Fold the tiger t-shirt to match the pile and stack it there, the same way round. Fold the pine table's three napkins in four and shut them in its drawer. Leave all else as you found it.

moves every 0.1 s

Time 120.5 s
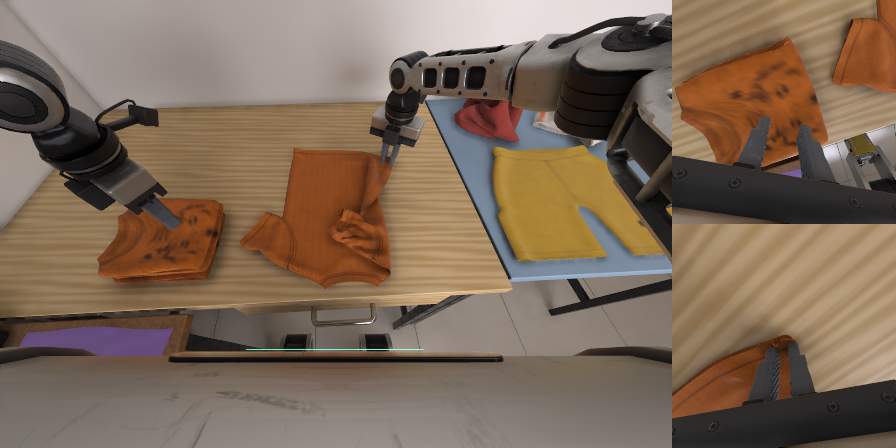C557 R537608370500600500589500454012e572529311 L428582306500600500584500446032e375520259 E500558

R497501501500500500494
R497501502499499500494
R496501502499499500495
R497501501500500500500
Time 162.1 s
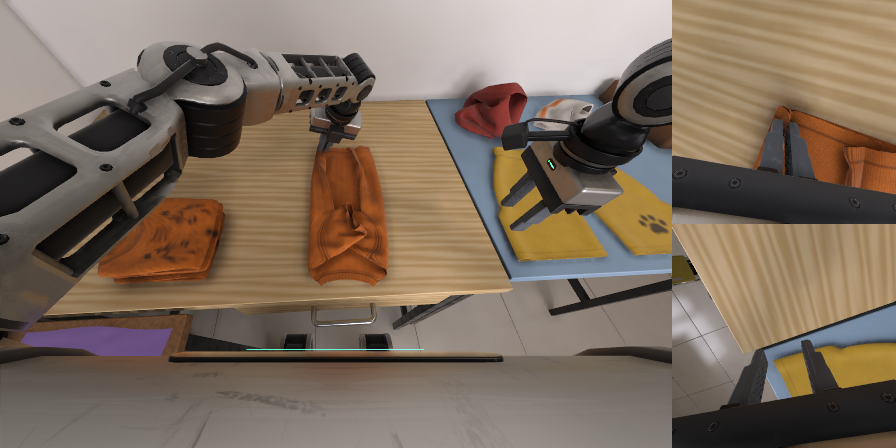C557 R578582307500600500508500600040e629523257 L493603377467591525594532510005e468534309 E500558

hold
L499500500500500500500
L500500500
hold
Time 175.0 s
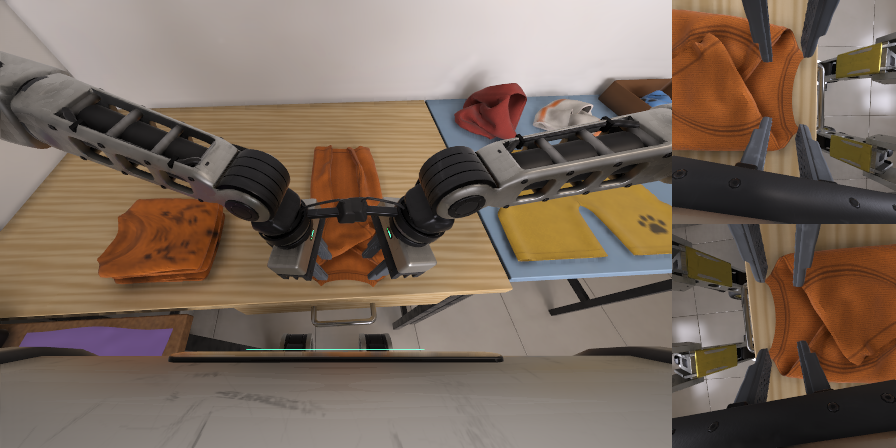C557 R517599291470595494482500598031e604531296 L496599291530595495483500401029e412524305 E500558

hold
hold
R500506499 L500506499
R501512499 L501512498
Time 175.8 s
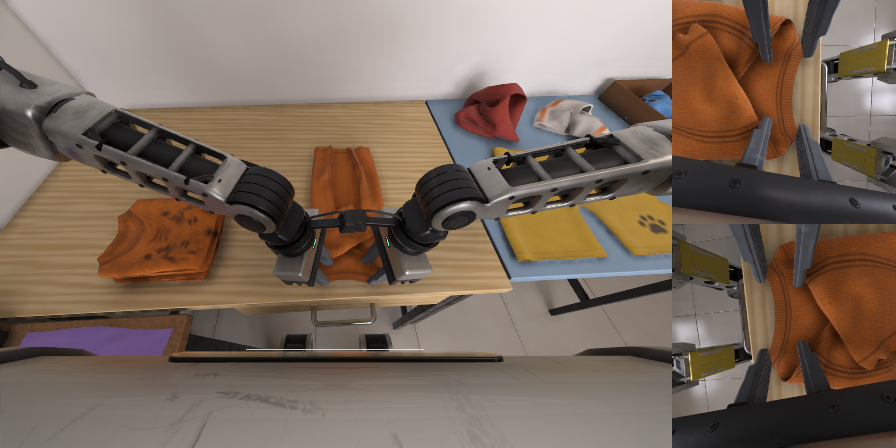C557 R518605290470595494482500598031e604535295 L497605290530595495483500401029e414528305 E500558

R501507500 L500507500
R500506500 L500506500
R500505500 L500505500
R500503500500500500497 L500504500
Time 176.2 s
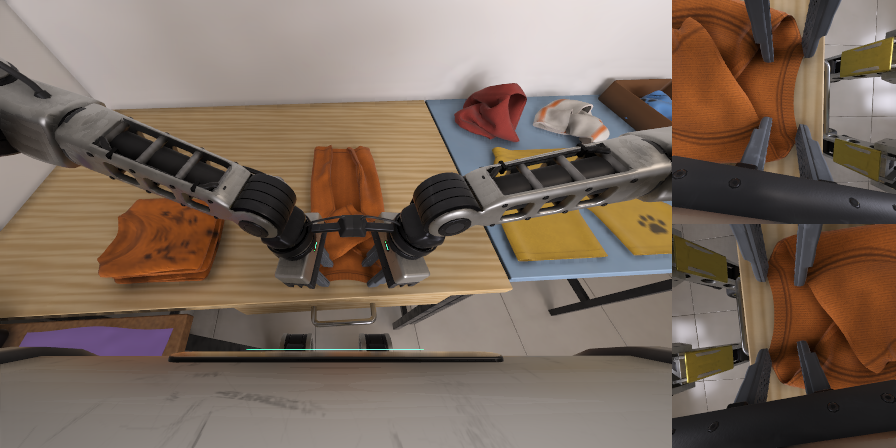C557 R518607290470595494482500598031e604537295 L497607290531595495483500401029e414530306 E500558

R500502501
R500502501500500500497 L500504500500500500497
hold
L499504499499500501500
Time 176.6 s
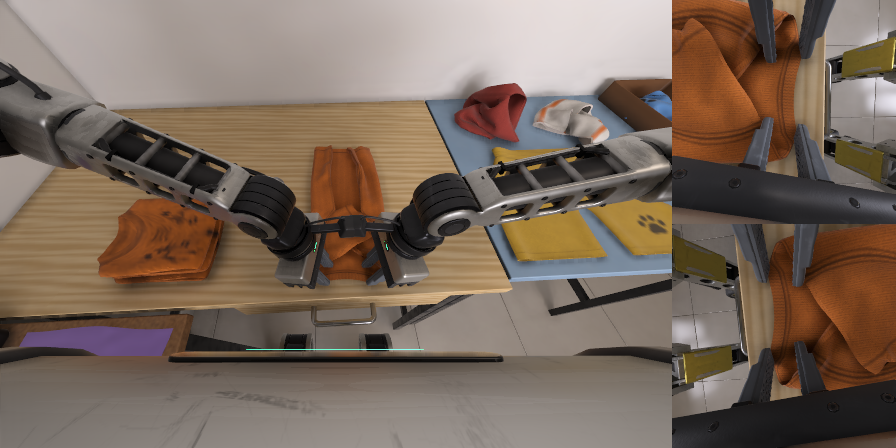C557 R518607290470595495482500598026e604537295 L497607290531595496483501401026e414530306 E500558

hold
R500502500500500500495 L500504499499500501495
hold
hold
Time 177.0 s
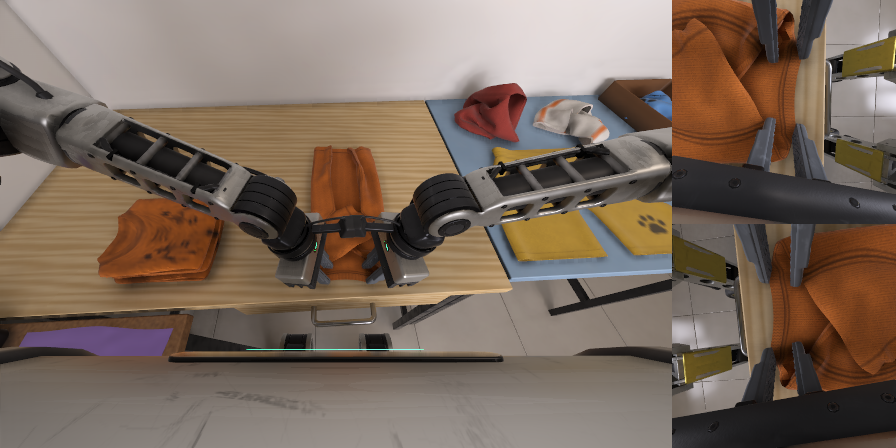C557 R517607290469595495482499598021e604537295 L497607291530595496483502401021e414530306 E500558

R501502500499500500496 L499504499498500500495
hold
L499504498
hold
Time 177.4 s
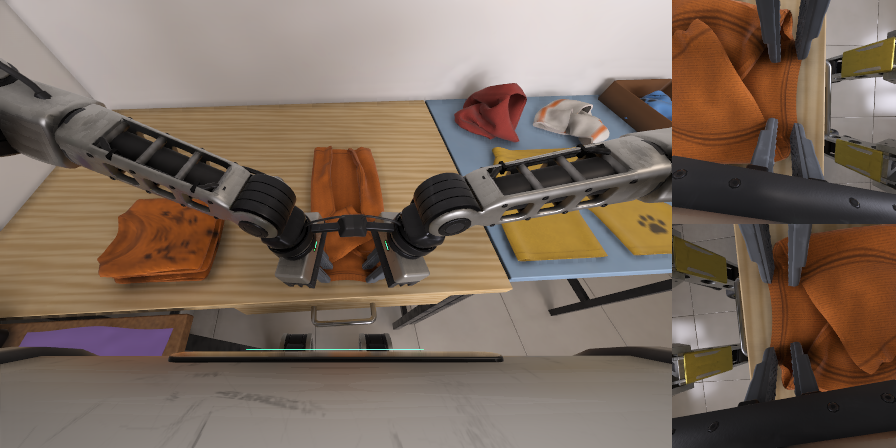C557 R518607290469595494482500598017e604537295 L497607291531595496483501401016e414530306 E500558

R500502499500500499495 L499504498499500501496
hold
hold
R501502500
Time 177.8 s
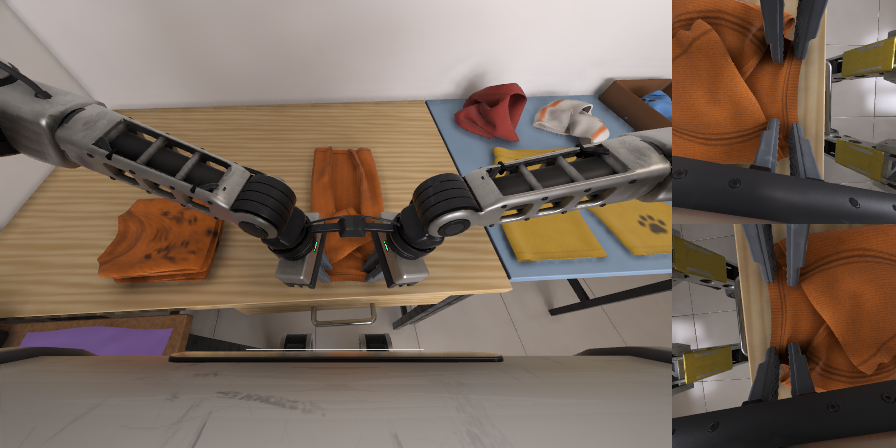C557 R517607290470595495482500598013e604537295 L497607291531595496483501401013e414530306 E500558

R501502500500500500494 L499504498499500500493
R501502500500500500494 L499504498499500500493
hold
hold
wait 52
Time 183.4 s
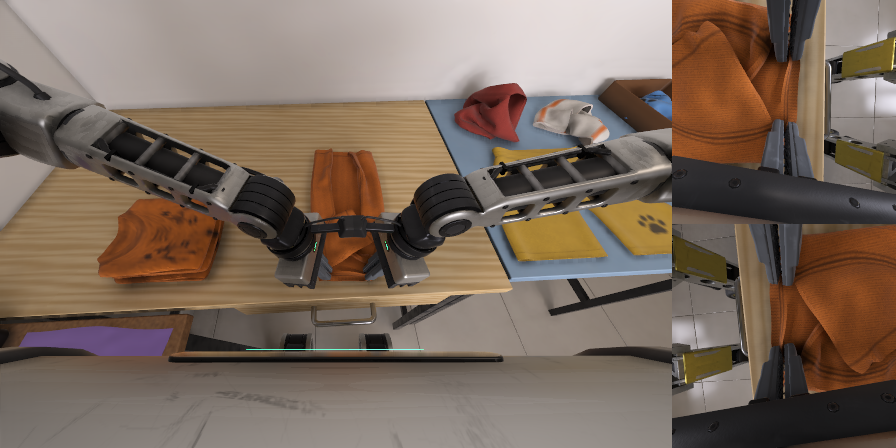C557 R518607290469595495482499598005e604537295 L497607290531595496483502401004e414530305 E500558

R500498499499501499500 L499500497498499501500
R500495497498501499500 L499497496497499501500
R500492496498500500495 L500493497
R501490496 L500490497498499500500
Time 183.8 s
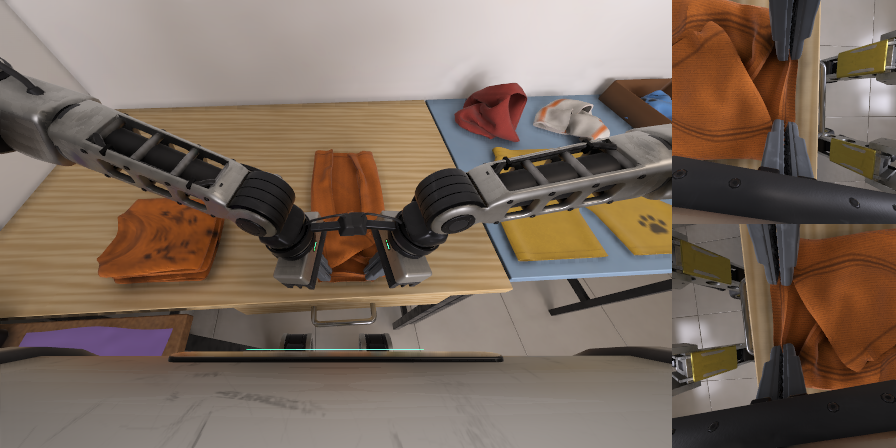C557 R518605289469595493482502598002e604536295 L497605289531595494484499401003e414529305 E500558

R501488497499501500500 L500488496
R500488496498501500500 L500488496498499500500
R500487496497501500500 L500487496497499501495
R500485495496502499500 L500485496496498501500
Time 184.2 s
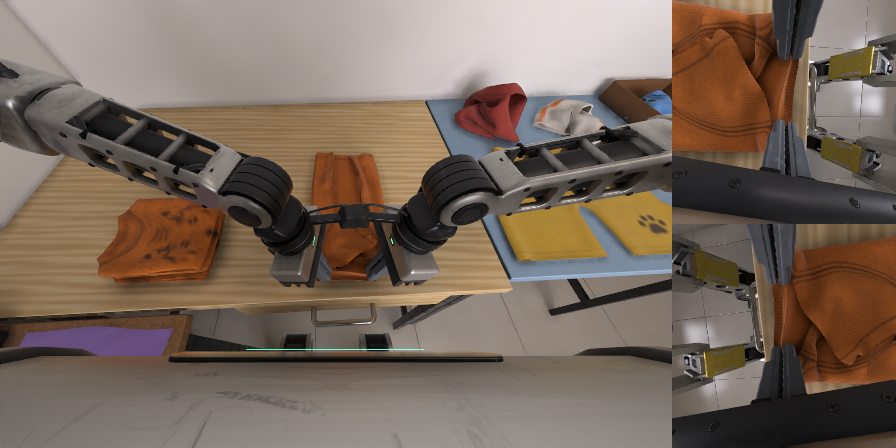C557 R518599287469595490484505599002e605533294 L497599287530595491486495401002e413526305 E500558

R500483495495502499500 L500483495495498500500e498489498
R500482495495502500500e502489500 L499482494495498500500e497487498
R500481494495503500500e503488499 L500481494496498500500
R500480495495503500500e502489499 L500481495496498500500
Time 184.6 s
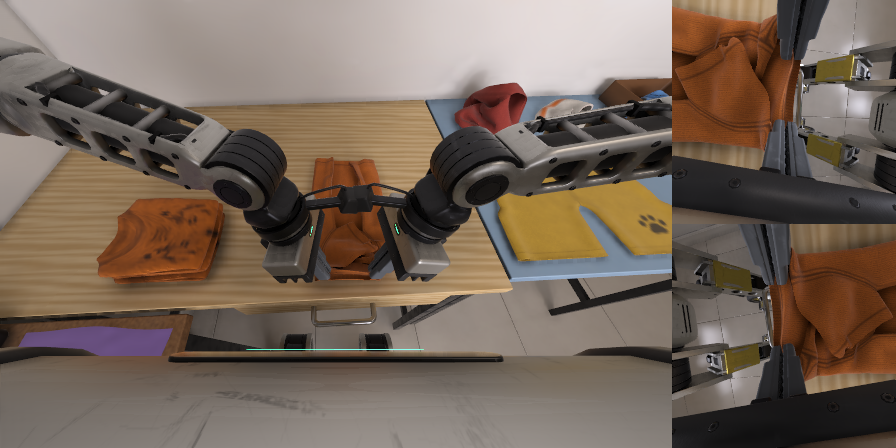C557 R518590285469594485488512599002e606529294 L497591285531594485489488401002e412521304 E500558

R500481496495502499500e501490499 L500481496495498500500e498496497
R500481497495502499500e501490498 L500480497495498501500e497492498
R500480498496502500500 L500480499495497501500e497488497
R500478499496502500500 L500479500496497500500e497489496
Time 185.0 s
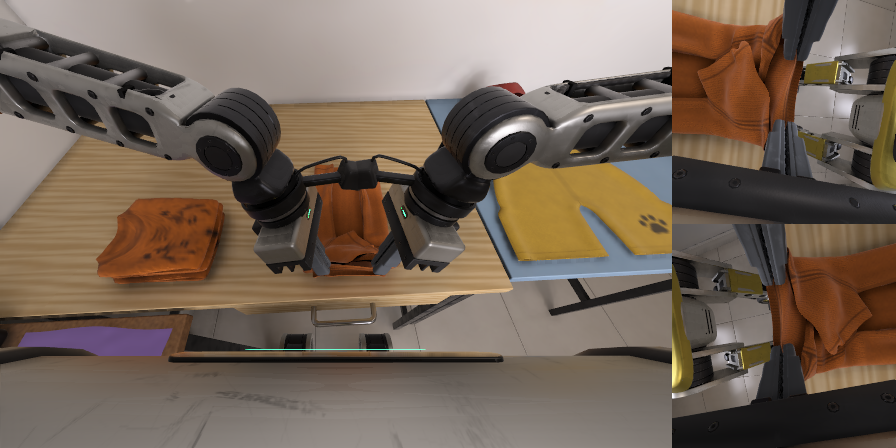C557 R518581284469593480492519598002e606524294 L497582284531593480493481402002e410516303 E500558

R500477500496502499500 L500478500496497501500
R500477501496503499500 L500477500497497501500
R500478501497503499500 L500478500497497501500
R500480501497503499500 L500480500496497500500
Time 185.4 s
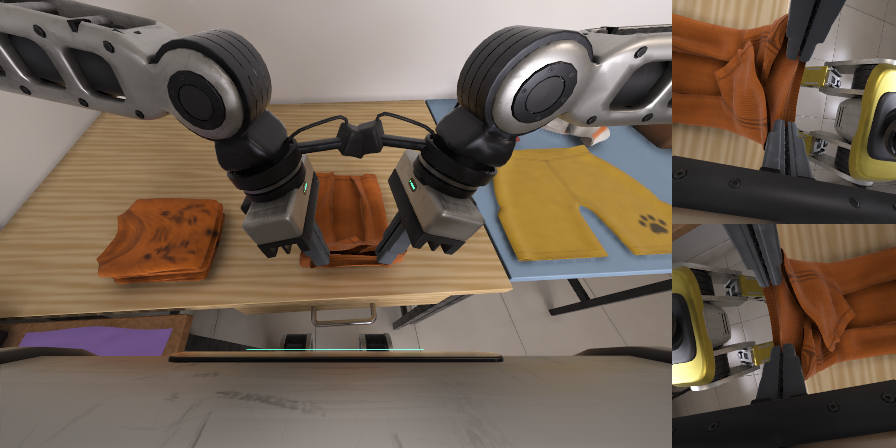C557 R518571284469592476496523597002e607519293 L497572284531592477498477403002e409512301 E500558

R500485501496503499500 L500484501496497500500
R500489502496503500500 L500489503497498501500
R500494505497501500500 L500494505497499501500
R500498509498500500500 L500498509
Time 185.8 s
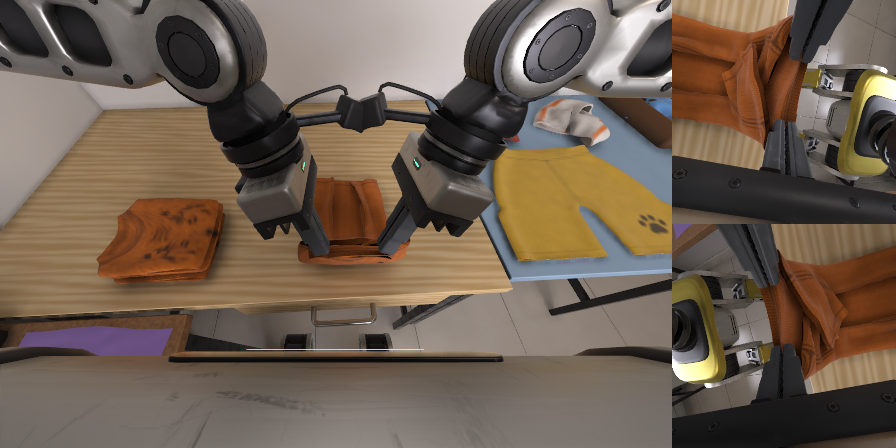C557 R518567286469591473499528596002e606518293 L497568286531591473500472404002e408511301 E500558

R500499514 L499499514498500500500
R500499519499500500500 L499499519
R499499523498500499500e495499505 L500499523499500500500
R499500523e494497505 L499500524498500500500
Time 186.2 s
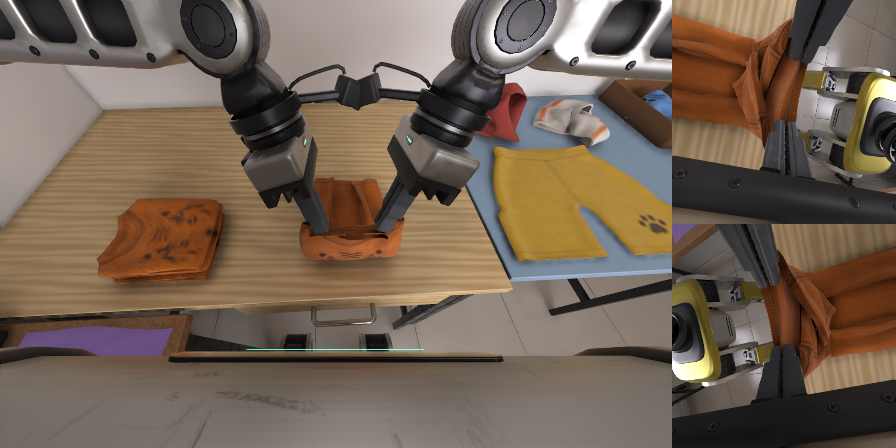C557 R517567294470591470499531595002e605519295 L497567294531591471500470405002e408513301 E500558

R500500515e497501503 L499500515
Re499501501 L500500505
R500500500
hold
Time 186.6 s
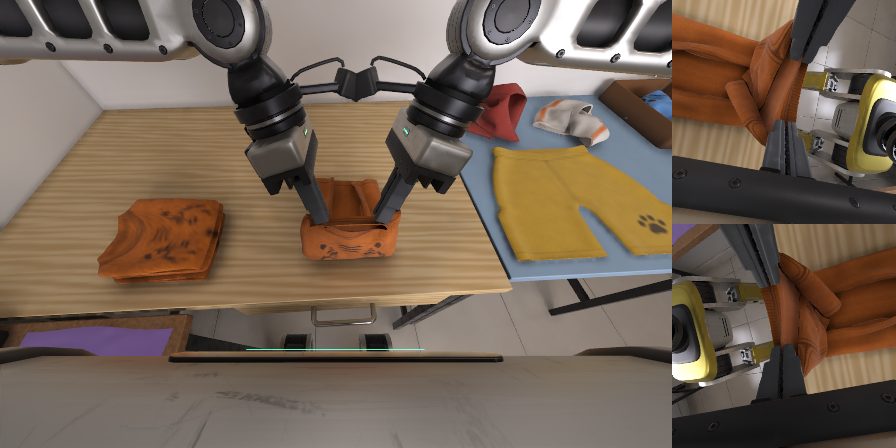C557 R517567297470591471499530595002e604519295 L497567297531590471500469405002e409514302 E500558

hold
hold
hold
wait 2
R500500509498500500500 L500501509
